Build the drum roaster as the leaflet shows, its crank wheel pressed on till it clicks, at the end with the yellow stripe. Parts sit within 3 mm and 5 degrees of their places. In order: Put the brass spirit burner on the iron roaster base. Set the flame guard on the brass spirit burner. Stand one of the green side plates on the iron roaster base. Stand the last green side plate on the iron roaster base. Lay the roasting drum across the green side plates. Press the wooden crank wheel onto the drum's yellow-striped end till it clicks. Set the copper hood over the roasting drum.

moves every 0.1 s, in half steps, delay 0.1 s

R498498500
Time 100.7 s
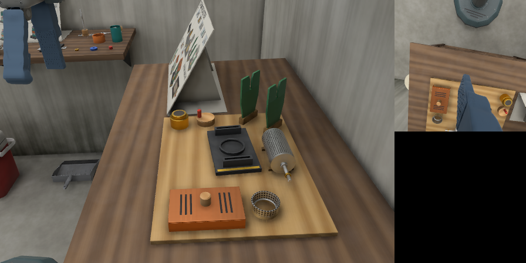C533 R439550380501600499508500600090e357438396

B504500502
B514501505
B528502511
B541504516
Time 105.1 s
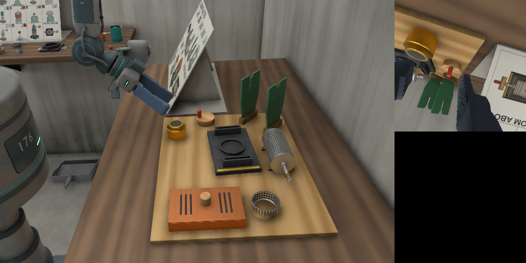C533 R479607460579561504496500600068e428473459

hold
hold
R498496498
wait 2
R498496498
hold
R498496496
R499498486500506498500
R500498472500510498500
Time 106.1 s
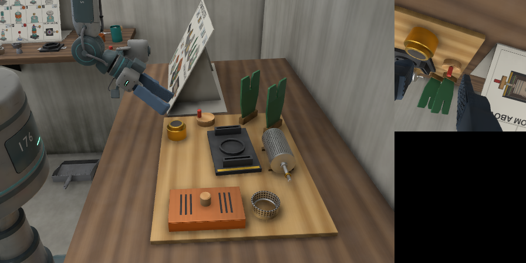C533 R479607460579561504496500600068e428473458

R500498458500516500500
R500496446500520500500
R500496450500520500500
R501498462500514500500
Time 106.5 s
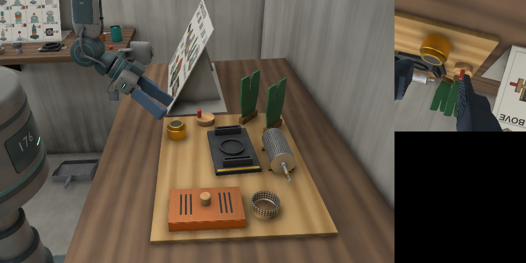C533 R479607452579561495506500600068e429473457

R498498480500508500500
hold
hold
hold
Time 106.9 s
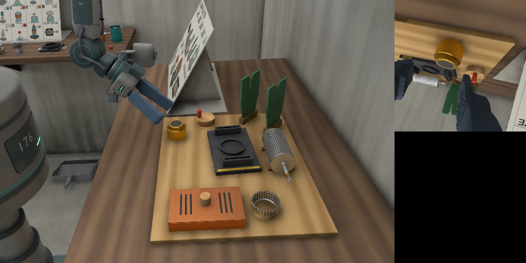C533 R479607447578561490513500599068e430473456

R512514497
R521530494
R531544491
R533546491
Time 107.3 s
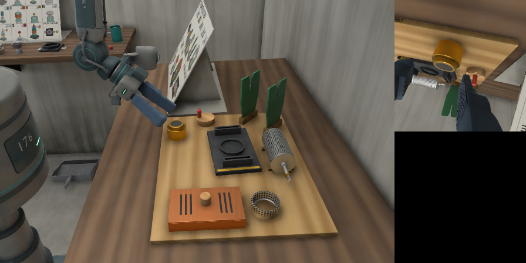C533 R482610447578561490513500599068e433476456

R529536489
R521522490
R510508493
hold
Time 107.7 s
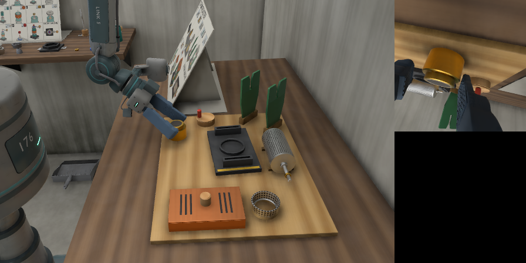C533 R488618445579561490513500599068e439484454

hold
R498498498500498498474
hold
hold
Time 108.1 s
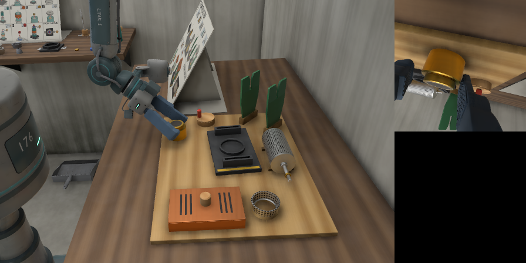C533 R488619445579561490513500599068e440485453

hold
hold
hold
R498476496
R500456492
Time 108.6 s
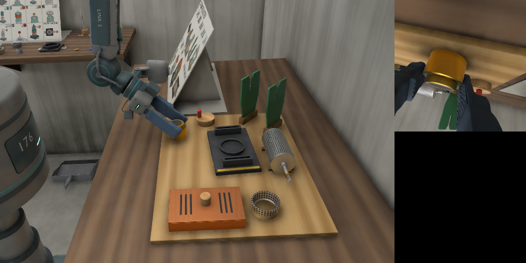C533 R488619445579560490512500599052e440485453

R501448476
R505456459
R524464446500498500500
R545474440500496500500
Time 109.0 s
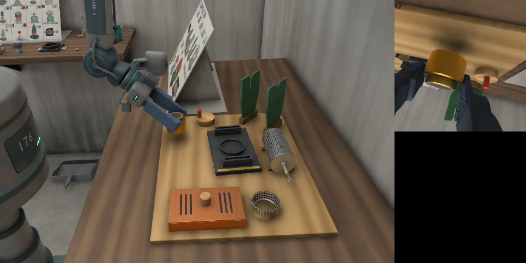C533 R489610441579560491512500599052e438477447

R572482444500496500500
R593488454500496500500
R606490467500494500500
R607494476
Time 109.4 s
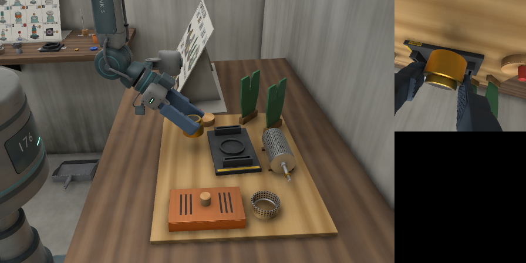C533 R503607429579561493509500600052e442473432

R589502482500496498500
R565510487
R538520493
R516526498
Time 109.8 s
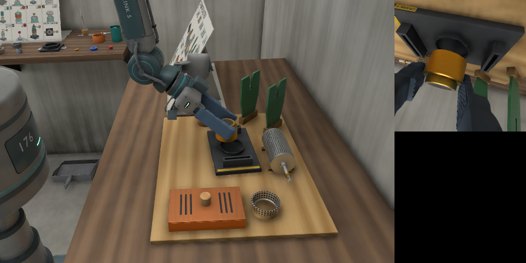C533 R523607425580560495506500600052e447477424

R502518500
hold
hold
hold
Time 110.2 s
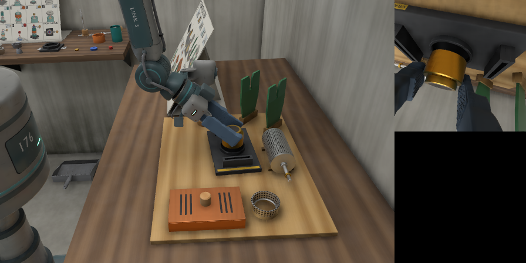C533 R525611425580560495506500600052e449481424

hold
R500500500
R498504500500500502500
R498508498
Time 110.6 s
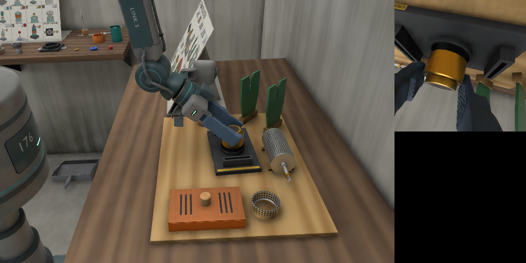C533 R525612425580560495506500600052e449481424

R498508498
R498508498
R498506500
R498508500
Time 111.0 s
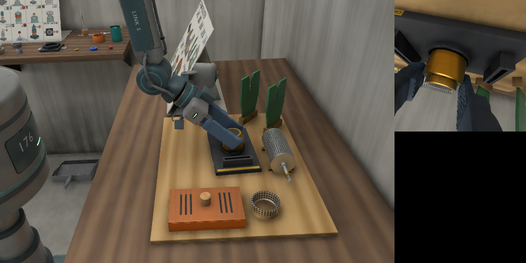C533 R525614425579561495506500600052e450483424

R498508500
R496506498
hold
hold
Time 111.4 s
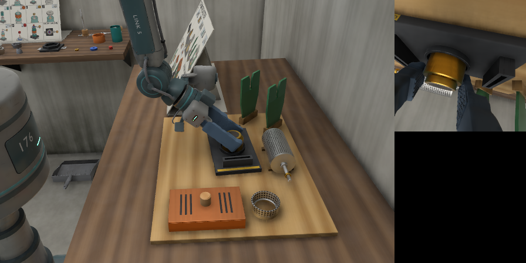C533 R525616425580560495506500600052e451484424

R498496498500500500500
hold
hold
hold
R498498500500500500511
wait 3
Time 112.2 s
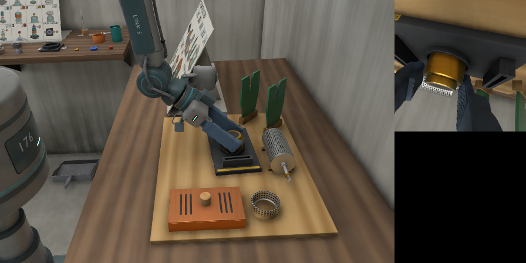C533 R525616425579561495506500600062e451484424

hold
hold
R492490504
R484482507502500500500
R470466507
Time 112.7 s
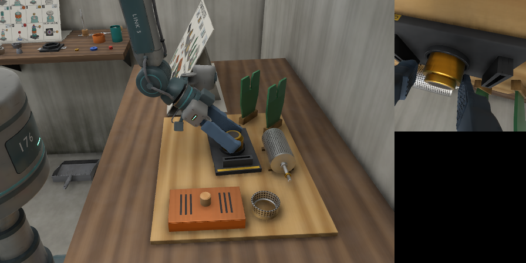C533 R524615425579561495506500600064e451484424

R460452504
R462452501
R470464501
R484482500
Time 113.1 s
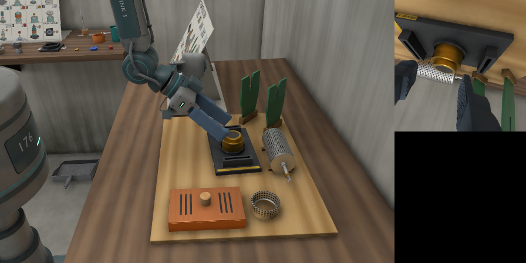C533 R517606426579561496506500600064e446475425

hold
hold
R504490482500502500509
R510484461500506502500
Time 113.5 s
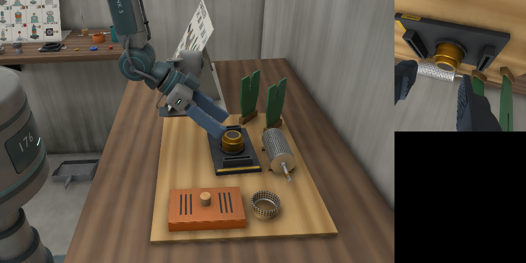C533 R516605426579561495506500600064e444473425

R519478434500510502500
R524478413500512504500
R527482400500514504500
R529490397501514504500
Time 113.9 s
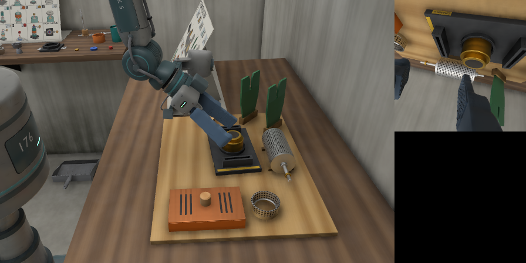C533 R521601411577563490513500599073e444470417

R531502397501514504500
R528514398501514504500
R527524404501514504500
R525530413501514504500
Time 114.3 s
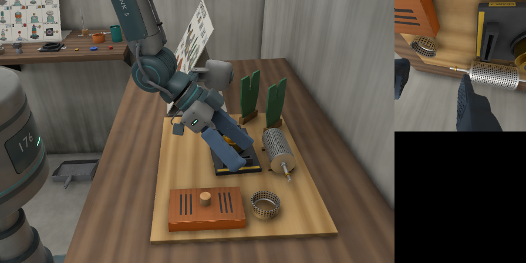C533 R527603390574565483523499597073e445472404

R518524434501510502500
R509516457500508500500
R503506478498504501500
hold
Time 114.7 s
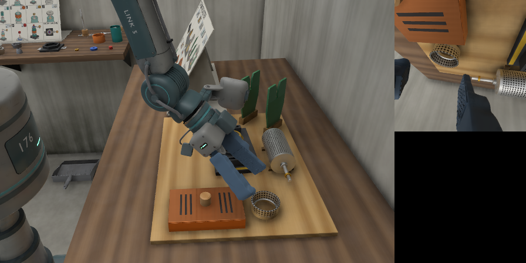C533 R531608377572566478530499596073e448477396

hold
hold
hold
hold
R497498505
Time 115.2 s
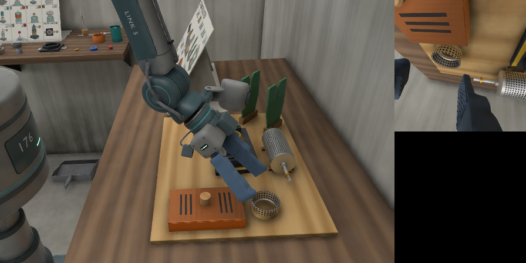C533 R531608377571566478530500596073e448478396

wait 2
R498496501
hold
R500500500
R507514496
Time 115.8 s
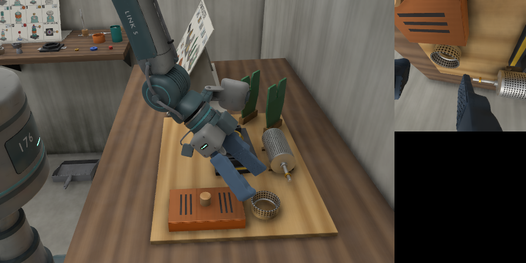C533 R531608377571566478530500596073e448478396

R518528490
R528542487
R529546485
R525538486501500498500
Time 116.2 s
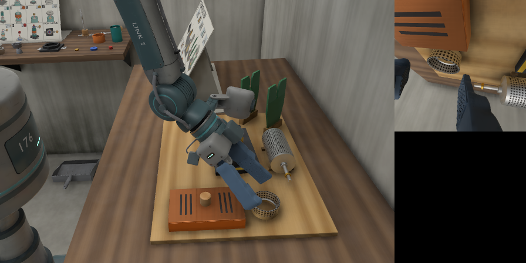C533 R535614375571567478530500596073e452484395

R517522489
R508508493
hold
hold
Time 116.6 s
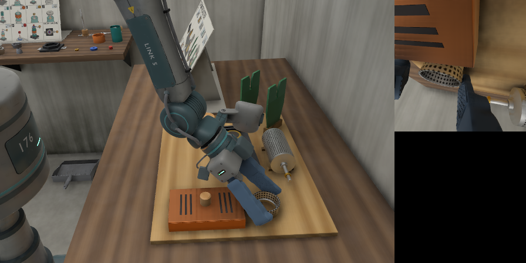C533 R540620373572566478530499596073e455491393

hold
R498498501500500500470
hold
hold
hold
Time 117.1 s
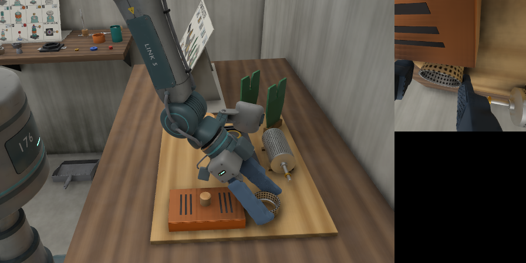C533 R540620373572566478530499596059e455491393

hold
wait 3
R497478503
R496456506
R494432517500494500500
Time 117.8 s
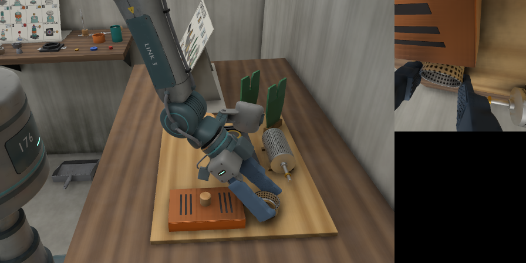C533 R539619373572566478530499596057e454490393

R489424532498486501500
R484424549500474500500
R480430560500466500500
R477440569500462500500
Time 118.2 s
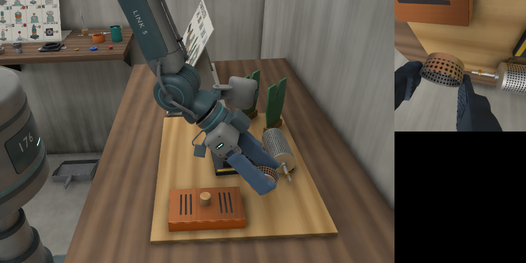C533 R538605379574566485520500598057e448477395

R474450577500462500500
R472464582502462500500
R469476586502462500500
R467488590500462500500
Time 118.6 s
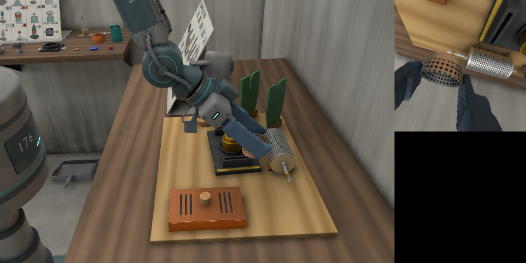C533 R533595394575566505494500600057e441467397

R466498593500462500500
R465508593502462500500
R465518592502464501500
R469530580500474500500
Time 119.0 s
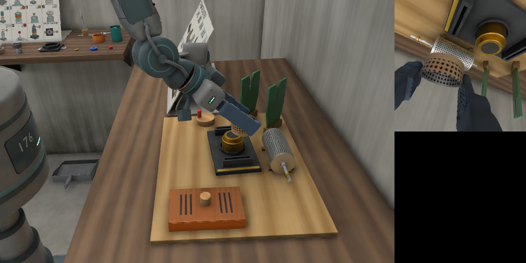C533 R526594413571566524468500595057e440465400

R475540563500486500500
R485544537
R492538516
R496520505
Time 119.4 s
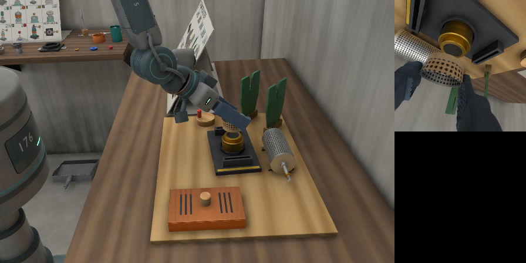C533 R521602426568566533456500590057e444470406

hold
hold
R498498499
hold
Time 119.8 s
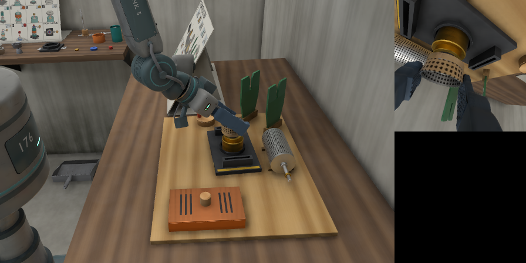C533 R521605427568566533456500590057e446473406

R499502497500498500500
R497506497
R497508496
R498508499
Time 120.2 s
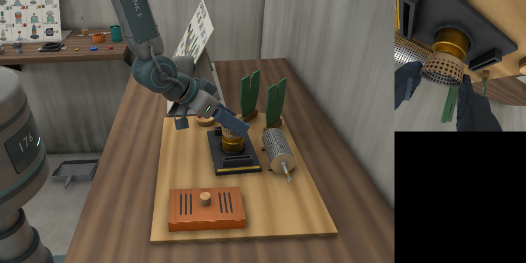C533 R521606426567566534455500589057e446473405

R498508499
R498508499
R498508499
R497508501
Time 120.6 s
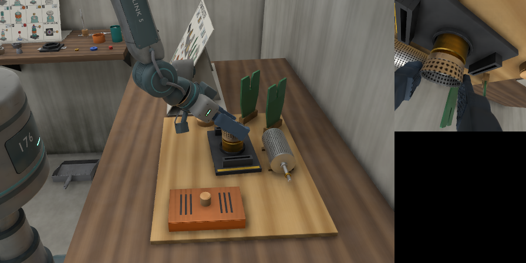C533 R521608426567566534455500589057e448475405

hold
hold
R498498499499500502511
hold
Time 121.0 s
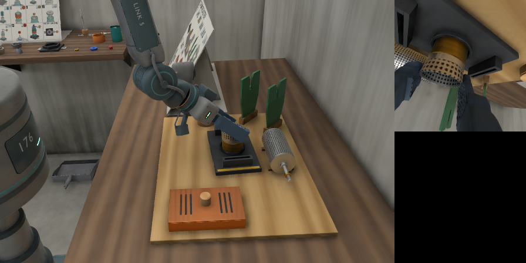C533 R521610426567566534455500589057e448476405

R498498499500500500500
hold
hold
hold
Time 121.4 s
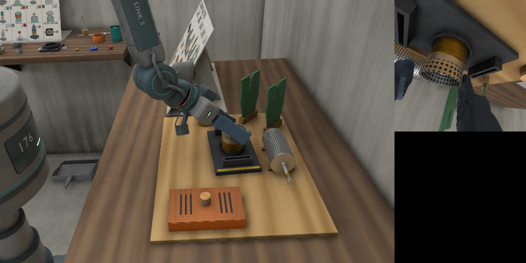C533 R521610426567566533455500589068e448476405

hold
hold
R498498499
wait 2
R491492500
R482482501
R472462494
R467448489
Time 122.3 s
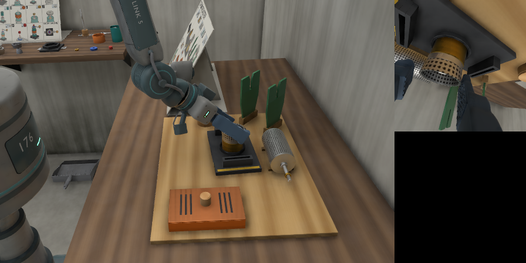C533 R520608426567566533455500589068e447475405

R475444488500496500500
R491448496500492500500
R515454505500486500500
R537458515500480500500
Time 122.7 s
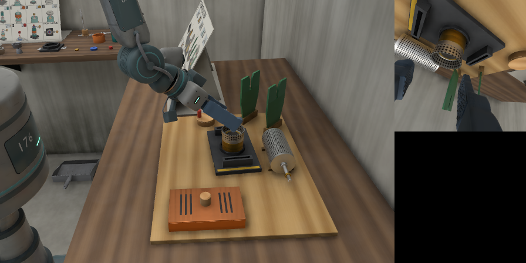C533 R515598424566566535453500588068e440466403

R557464522500474500500
R566476526500472500500
R570496528500472500500
R569512528500472500500
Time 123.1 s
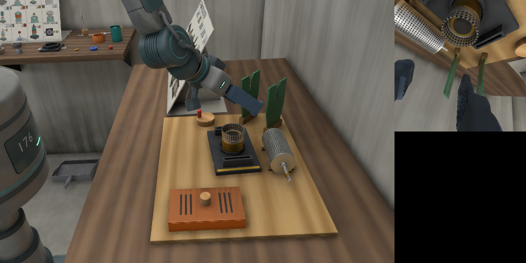C533 R526591428559567546439500579068e440466402

R553520520500476500500
R533518514500484500500
R513508507
hold
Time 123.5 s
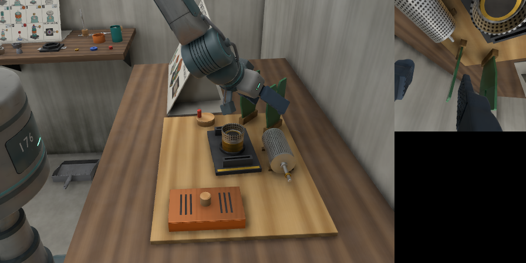C533 R538595432550567555426500568068e448475401

hold
hold
R508510511500500500460
R520524523500498500460
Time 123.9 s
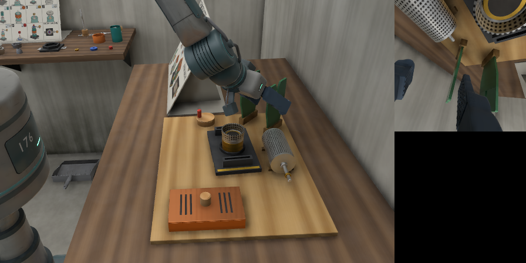C533 R538595433550567555426500567068e448476401

R530538533499500499460
R533542535500500497473
R532542536
R531540534
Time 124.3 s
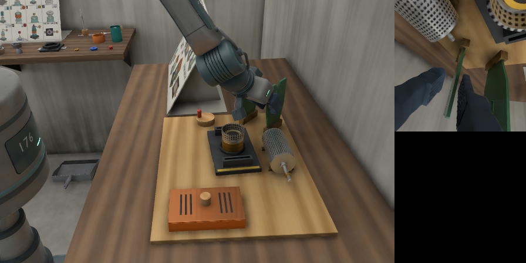C533 R544602438550567555426501567022e453484404

R526530525
R518520516
R510508507
hold
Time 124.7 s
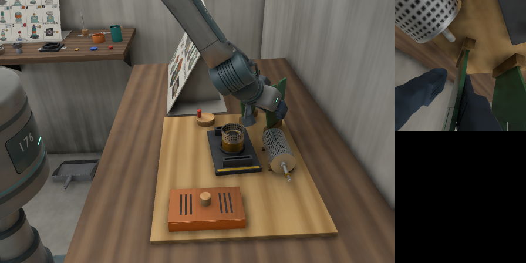C533 R550610444550567555426500567022e457493408

hold
R496498498
R496498498500502500478
R497498500
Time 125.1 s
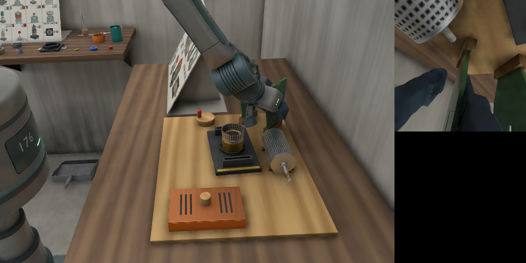C533 R551610444550567555426501567022e457494408

hold
hold
hold
hold
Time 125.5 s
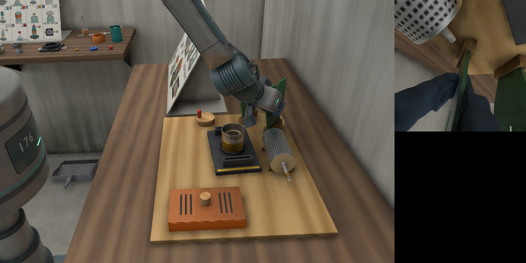C533 R551610444551567555426501568004e457494408

hold
hold
R497478500
R497458500
R494440497
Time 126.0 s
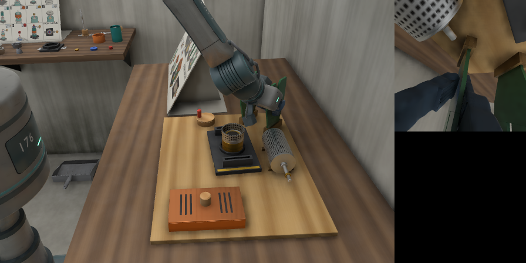C533 R551608444551567555426501568004e457493408

R492436491500504500500
R485436476500512503500
R474440458501522504500
R465448443503530506500
